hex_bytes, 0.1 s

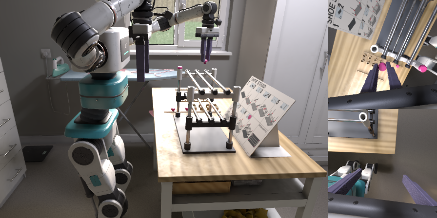R -69 188 818, 0 100 0, -4 0 -100, 128. L 231 213 1303, 0 100 0, -83 0 -55, 25. Base. Camera 553, 1 36 93, 100 -2 0

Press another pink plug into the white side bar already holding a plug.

8008008008008008000008C97C37EB800800800FE7800800800
